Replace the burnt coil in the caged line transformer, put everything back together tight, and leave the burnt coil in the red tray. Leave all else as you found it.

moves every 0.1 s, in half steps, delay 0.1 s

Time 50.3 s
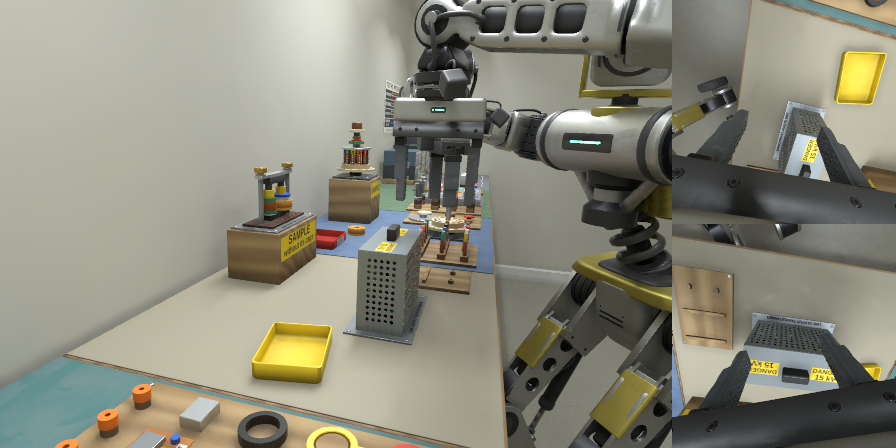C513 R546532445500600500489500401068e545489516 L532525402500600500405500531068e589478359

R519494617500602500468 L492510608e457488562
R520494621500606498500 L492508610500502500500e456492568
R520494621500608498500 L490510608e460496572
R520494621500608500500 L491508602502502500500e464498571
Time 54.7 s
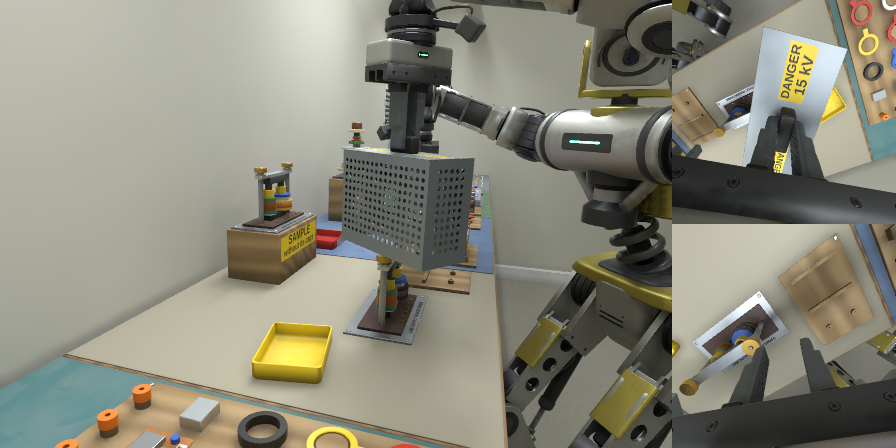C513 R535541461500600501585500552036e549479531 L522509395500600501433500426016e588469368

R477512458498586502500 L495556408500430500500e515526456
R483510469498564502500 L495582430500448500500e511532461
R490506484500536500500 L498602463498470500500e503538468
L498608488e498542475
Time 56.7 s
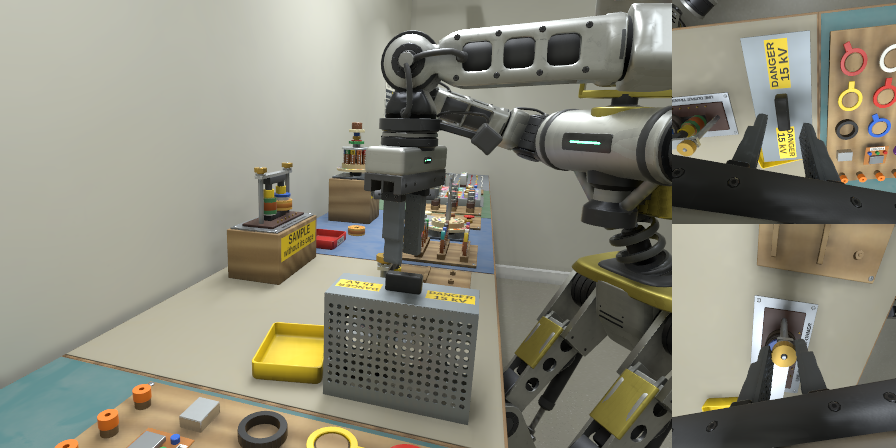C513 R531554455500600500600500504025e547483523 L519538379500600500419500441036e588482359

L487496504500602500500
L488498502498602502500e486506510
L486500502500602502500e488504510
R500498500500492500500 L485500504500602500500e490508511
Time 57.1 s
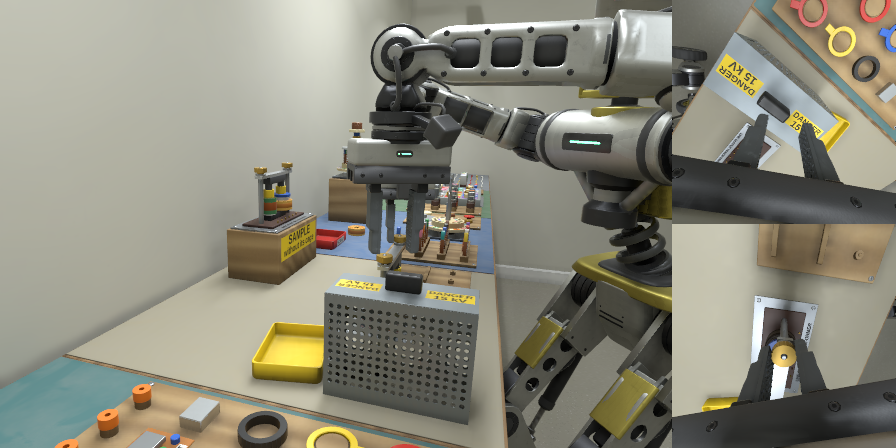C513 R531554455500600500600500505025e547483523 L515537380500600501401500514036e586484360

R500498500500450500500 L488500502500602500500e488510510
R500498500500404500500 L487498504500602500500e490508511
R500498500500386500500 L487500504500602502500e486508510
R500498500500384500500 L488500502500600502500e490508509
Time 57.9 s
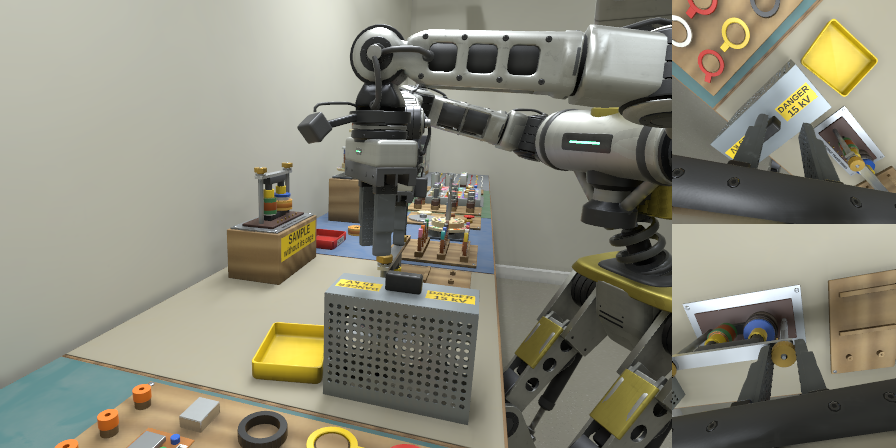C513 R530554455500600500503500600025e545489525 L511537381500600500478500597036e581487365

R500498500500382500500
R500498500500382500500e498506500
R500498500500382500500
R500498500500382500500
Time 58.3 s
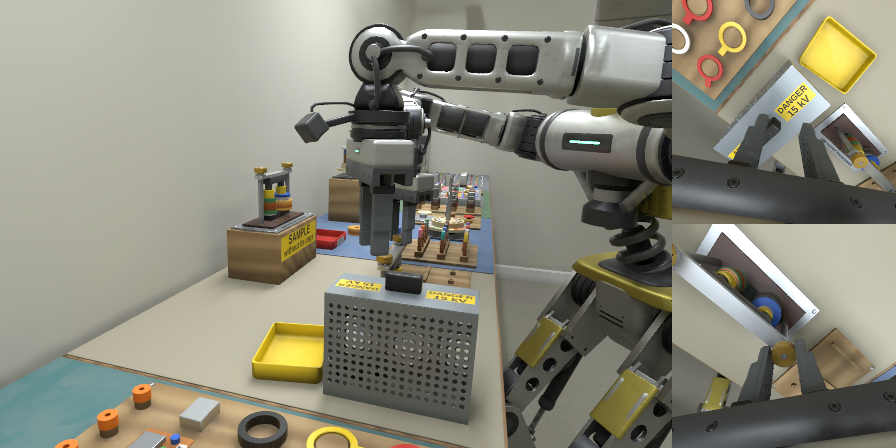C513 R531554455500600500423500564025e545491525 L511537381500600500478500598036e581487365

R500498500500384500500
R500498500500384500500
R500498500500382500500
R500498500500382500500e500502500
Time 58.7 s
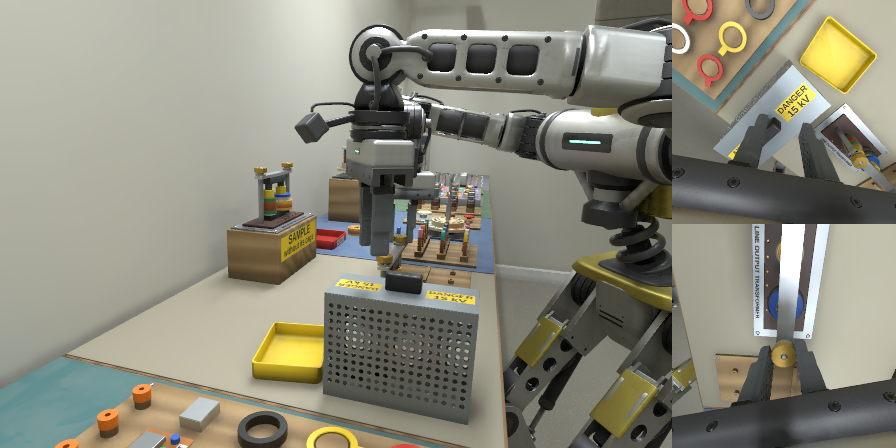C513 R531554455500600500402500480025e544494525 L511537381500600500478500598036e581487365

R500498500500382500500
R500498500500382500500
R500498500500382500500
R500498500500382500500
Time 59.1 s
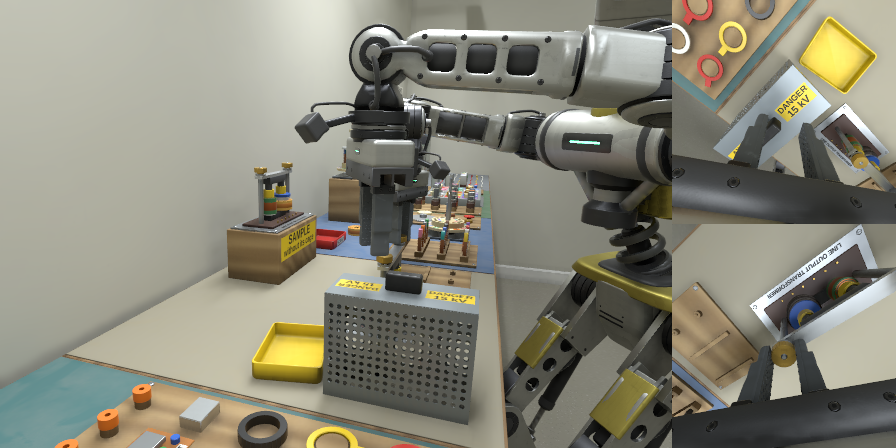C513 R531554455500600500454500411025e544496525 L511537381500600500478500598036e581487365

R500498500500382500500
R500498500500382500500e500500500
R500498500500382500500
R500498500500382500500
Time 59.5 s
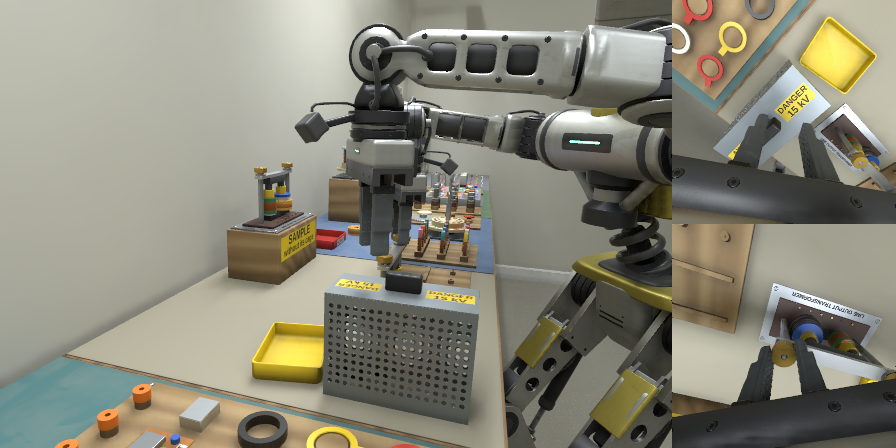C513 R531554455500600500542500409025e544497526 L511537381500600500478500598036e581487365

R500498500500382500500
R500498500500392500500
R500498500500432500500
hold
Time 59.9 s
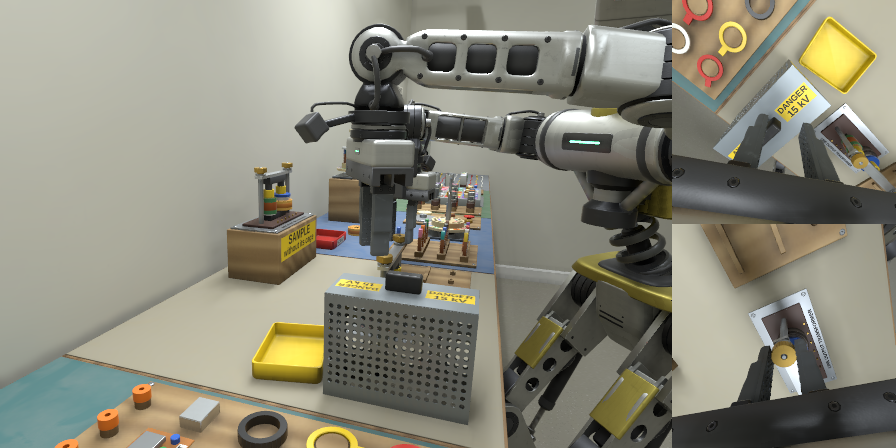C513 R531554455500600500592500461025e544499526 L511537381500600500478500598036e581487365

hold
R500498500500500500500
hold
R500498500500508500519
R500498500500550500500
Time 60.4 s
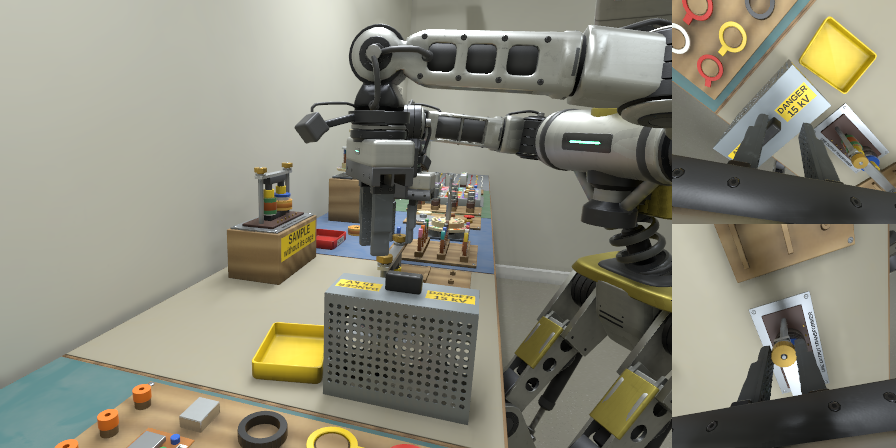C513 R531553455500600500589500455044e544499526 L511537381500600500478500598036e581487365

R500498500500594500500e501488496
R500500500500614500500
R500500500500618500500
R500502500500618500500
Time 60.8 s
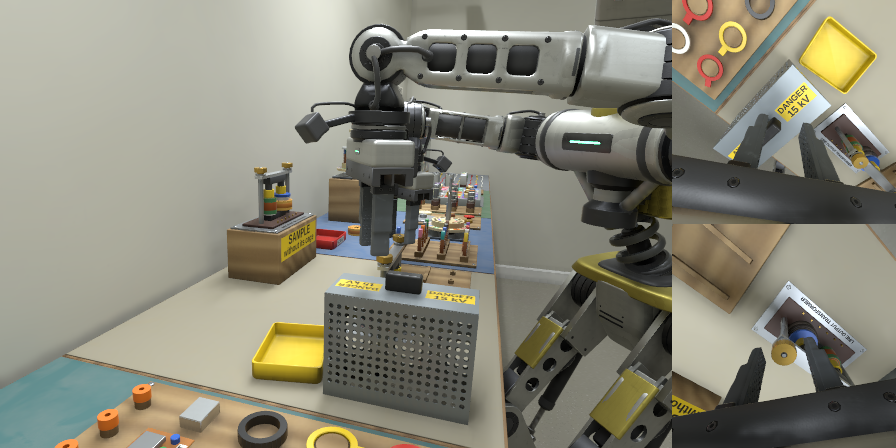C513 R531553455500600500535500406044e544497526 L511537381500600500478500598036e581487365

R500500500500616500500
R500500500500616500500
R500500500500618500500e502486500
R500500500498618500500
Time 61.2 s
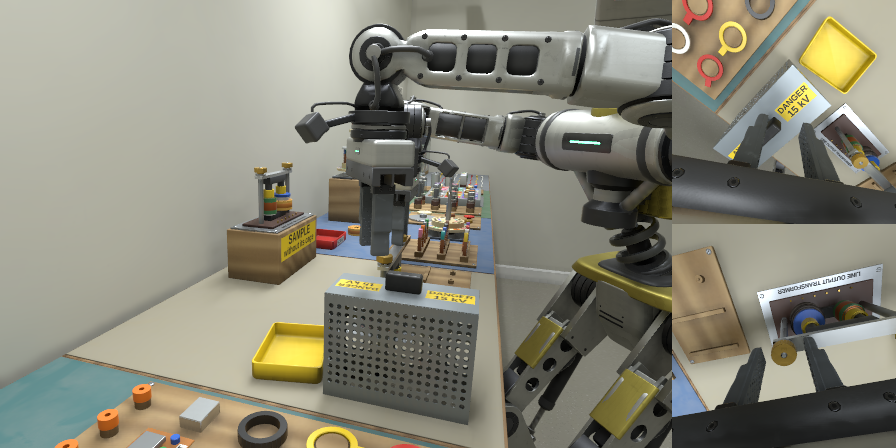C513 R530553455500600500439500420044e544495525 L511537381500600500478500598036e581487365

R500500500498618500500
R500500500500618500500
R500500500500618500500
R500500500500618500500
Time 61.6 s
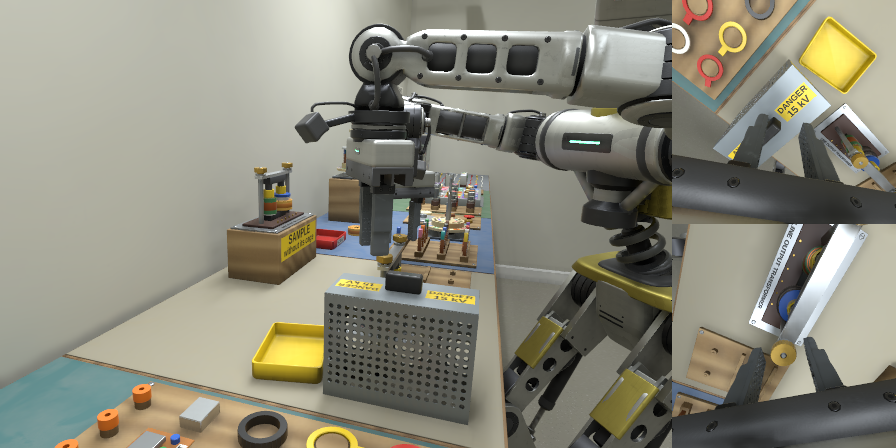C513 R531554455500600500400500498044e544494525 L511537381500600500478500598036e581487365

R500500500500616500500e502484498
R500498500500616500500
R500500500500618500500
R500500500500618500500
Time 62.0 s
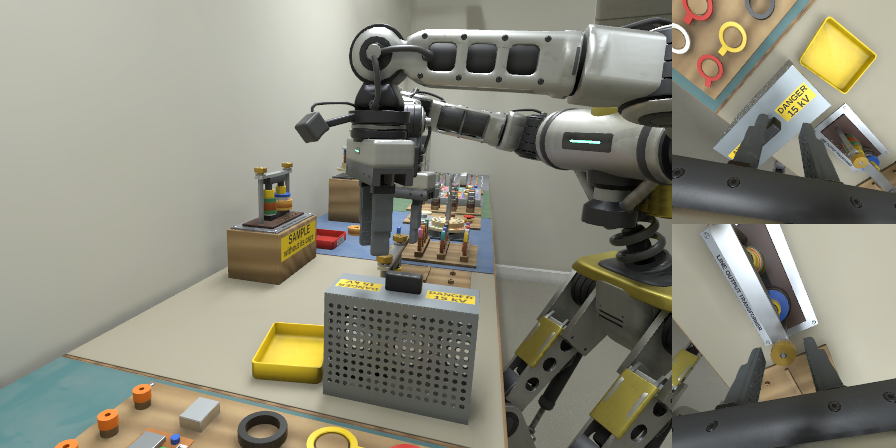C513 R530553455500600500428500569044e545491525 L511537381500600500478500598036e581487365

R500500500500618500500
R500500500500618500500e503484494
R500500500500616500500
R500500500500616500500
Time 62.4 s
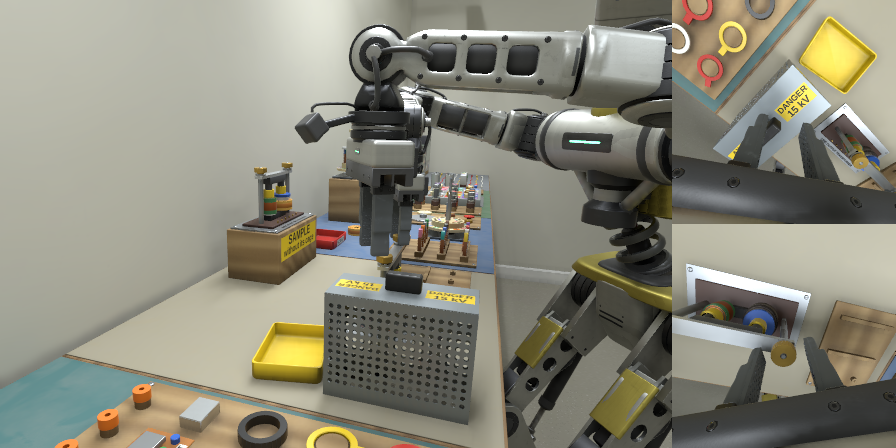C513 R530553455500600500509500600044e545488525 L511537381500600500478500598036e581487365

R500500500500618500500
R500500500500618500500
R502500498500602500460
R502500500500518500460
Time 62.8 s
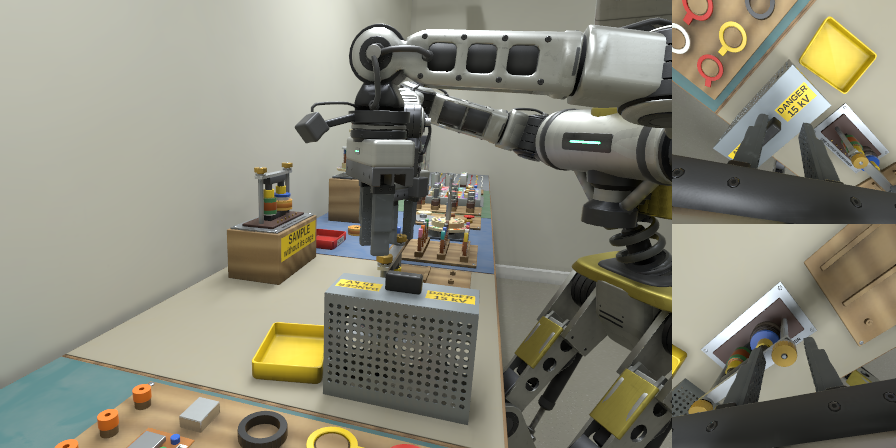C513 R531553455500600500582500558027e546486524 L511537381500600500478500598036e581487365

R500498500500428500460e500504502
R500500502500390500490
R500498500500384500490
R498498500500382500490
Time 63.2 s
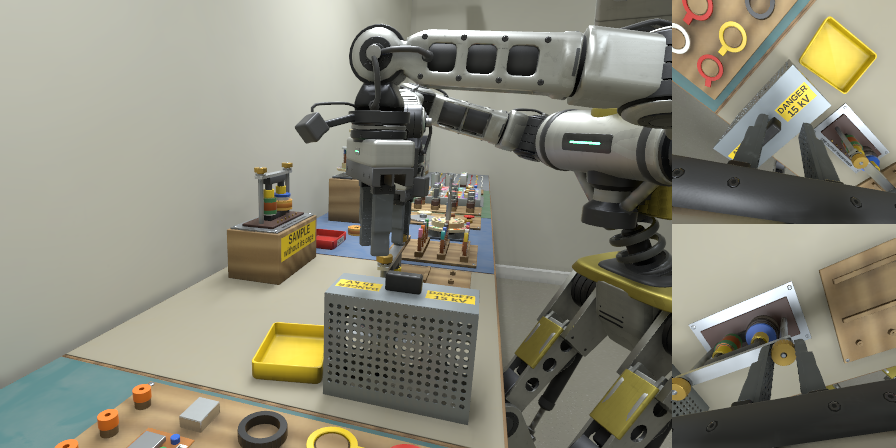C513 R531553455500600500514500599024e545488525 L511537381500600500478500598036e581487365

R498498500500382500500
R498498500500382500500e498508502
R498498500500382500500
R498498500500382500500
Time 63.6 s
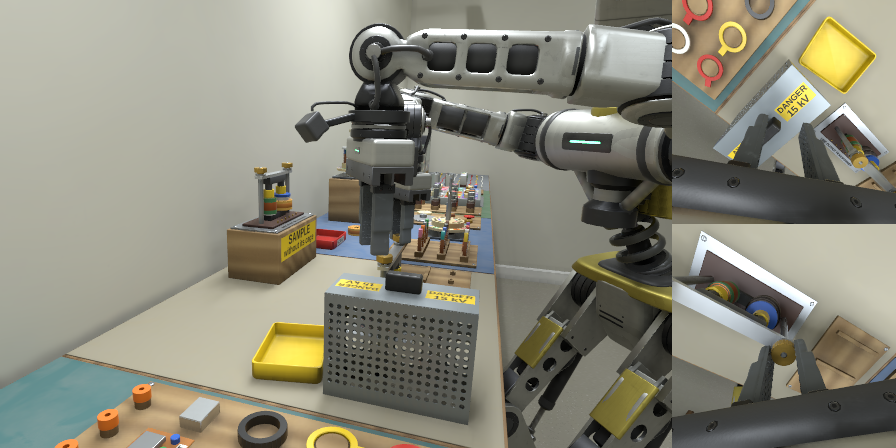C513 R531553455500600500431500572024e545491525 L511537381500600500478500598036e581487365

R498498500500382500500
R498498500500382502500
R500498498500384502500
R500498498500384500500e500504500
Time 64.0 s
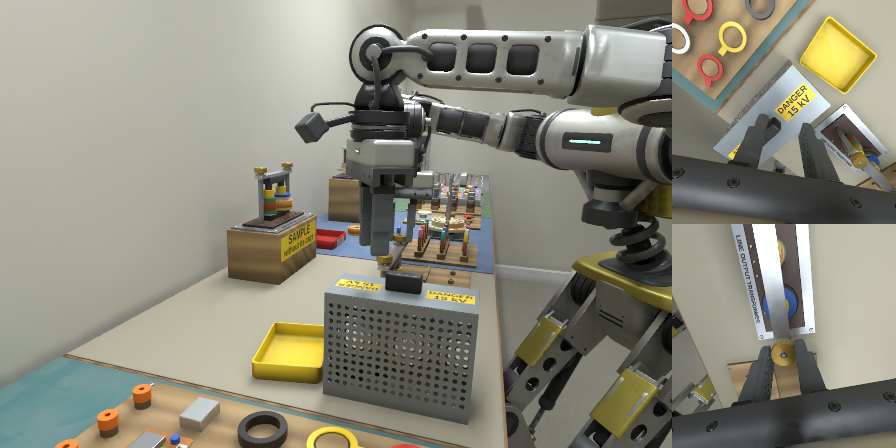C513 R531553455500600500400500503024e544494525 L511537381500600500478500598036e581487365

R500498498500382500500
R500498498500382500500
R500498498500382500500
R500498498500382500500
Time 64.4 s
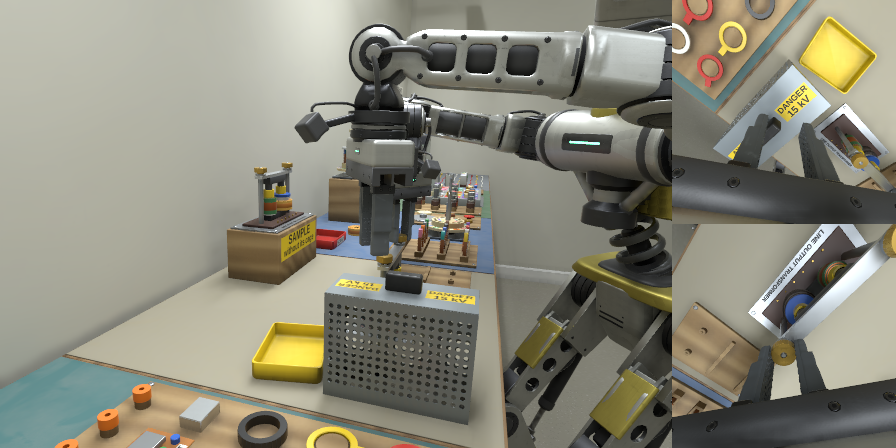C513 R530553455500600500445500417024e544495525 L511537381500600500478500598036e581487365

R500498500500382500500e500502502
R502498500500382500500
R502498500500382500500
R502498500500382500500
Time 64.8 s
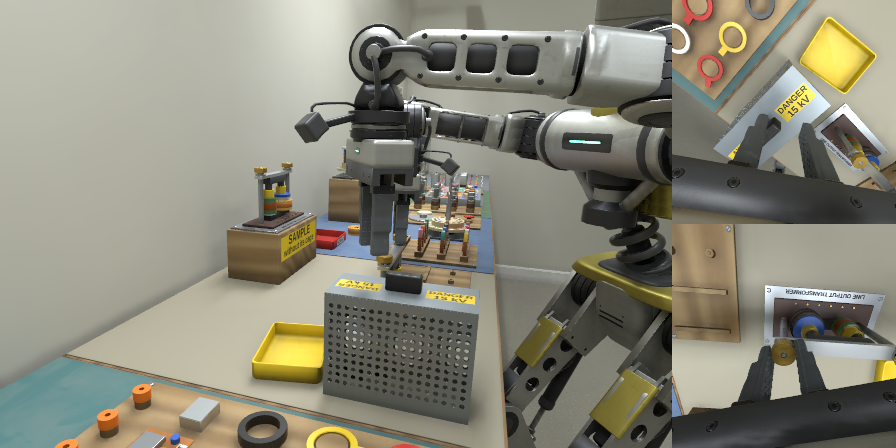C513 R530553455500600500531500405024e544497526 L511537381500600500478500598036e581487365

R502498500500382500500
R502498500500382500500
R502498500500390500500
R500498500500432500500
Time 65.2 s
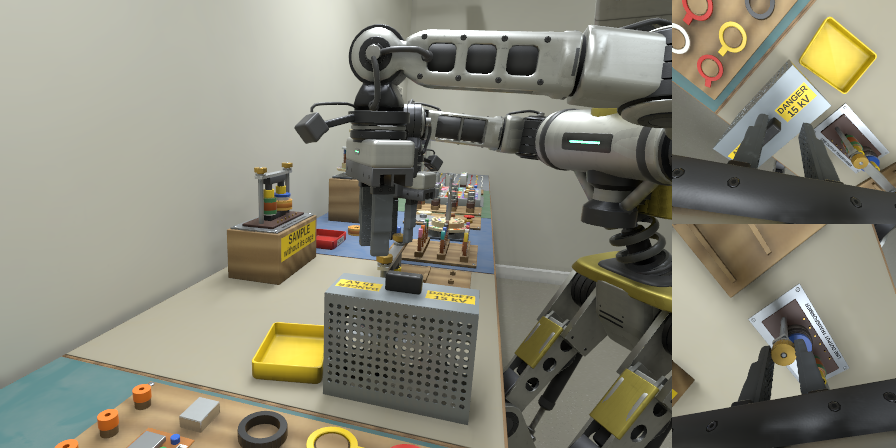C513 R531553455500600500591500458024e544499526 L511537381500600500478500598036e581487365

hold
hold
hold
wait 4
R500498502500550500520e501488496
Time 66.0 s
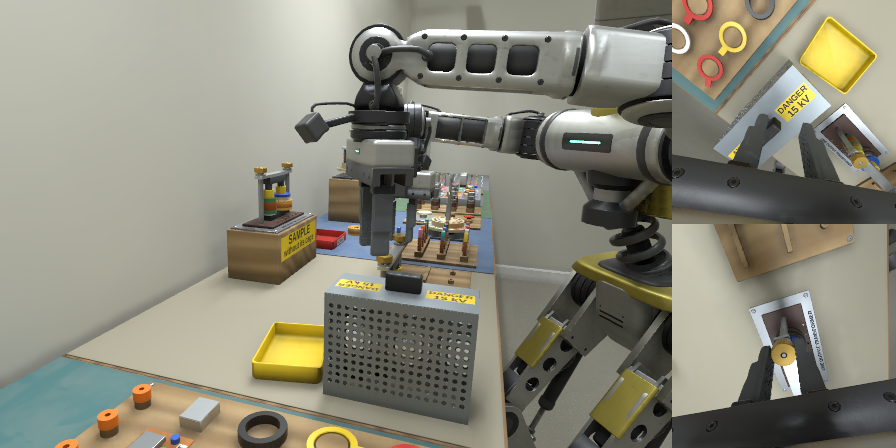C513 R531553455500600500592500462024e544499526 L511537381500600500478500598036e581487365

R500498502500598500500
R502498500500616498500
R502500500500618498500
R500502500500618500500
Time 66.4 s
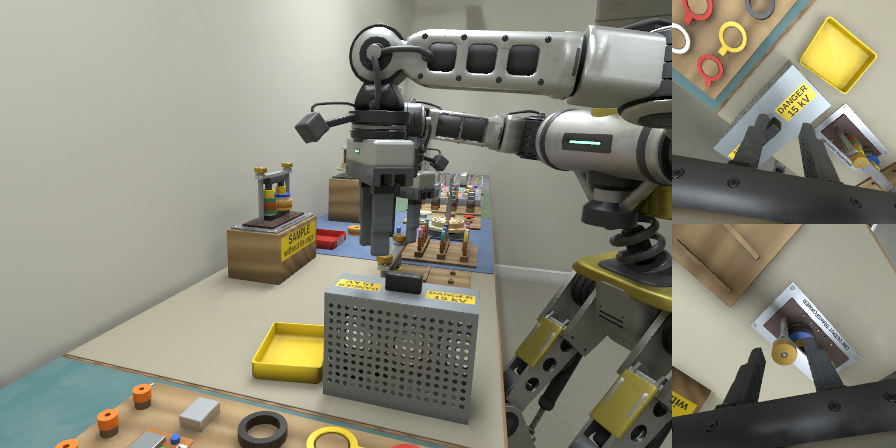C513 R531553455500600500535500406044e544497526 L511537381500600500478500598036e581487365

R500502500500616500500
R500500500500616500500e502486500
R500500500500618500500
R500498500500618500500
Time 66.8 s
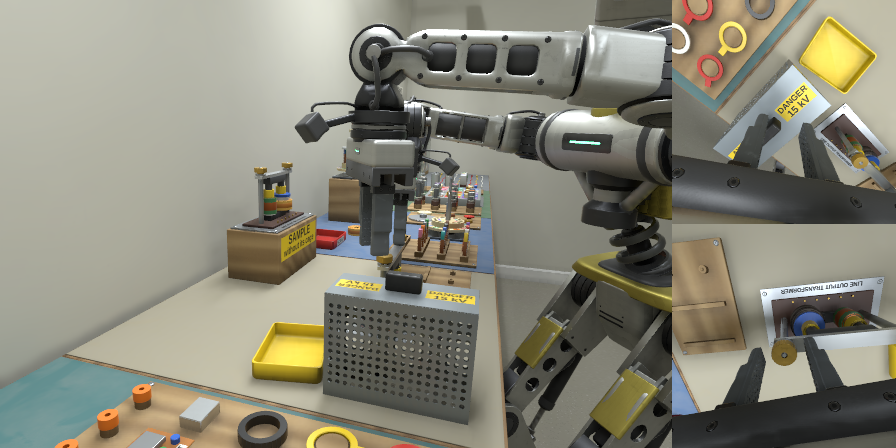C513 R531553455500600500449500414044e544495526 L511537381500600500478500598036e581487365

R500500500500618500500
R500500498500618500500
R500500498500618500500
R500500500500618500500e502486500
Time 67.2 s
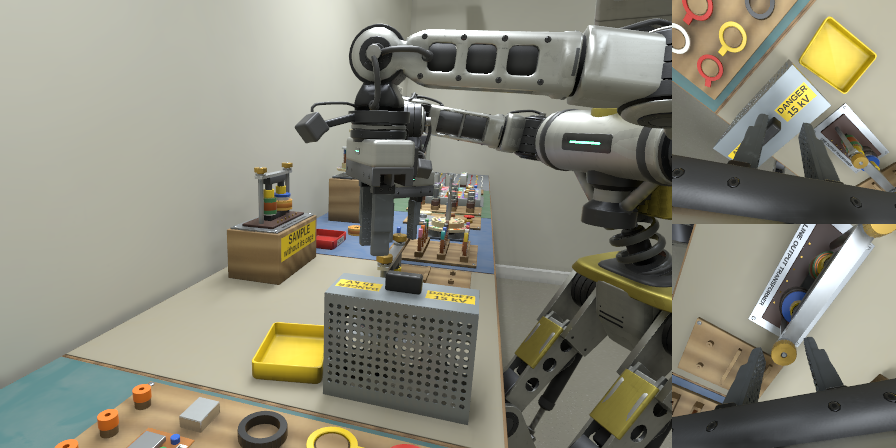C513 R531553454500600500401500487044e544494525 L511537381500600500478500598036e581487365

R500500502500616500500
R500500500500616500500
R500500500500618500500
R500500500500618500500
